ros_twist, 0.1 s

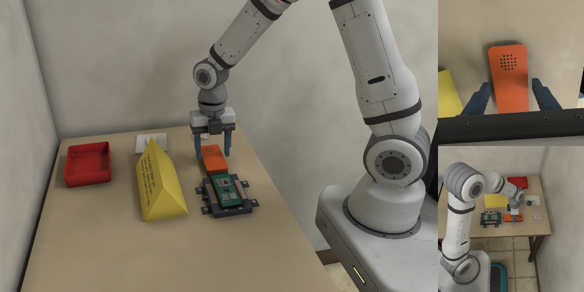R 383 -288 32, 0 0 -100, -100 1 0, 66. Base. Camera 556 569 558, -19 -85 -50, -98 22 -1

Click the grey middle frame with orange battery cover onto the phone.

twist: {linear: {x: 0.001, y: -0.002, z: -0.038}, angular: {x: 0.00, y: 0.00, z: 0.00}}
gripper: {position: 0.066}
cmd_vel: {linear: {x: 0.000, y: 0.000}, angular: {z: 0.00}}
